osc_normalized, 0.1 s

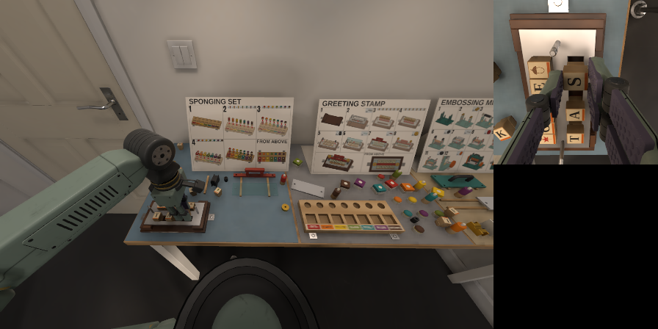R 485 191 81, 0 0 -100, -100 2 0, 23. Base. Head 0 46. Camera 237 0 540, 70 0 -72, 0 -100 0

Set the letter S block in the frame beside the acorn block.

[0.000, -0.001, -0.012, 0.000, 0.000, 0.000, 0.68, 0.000, 0.000, 0.000, 0.000, 0.000]
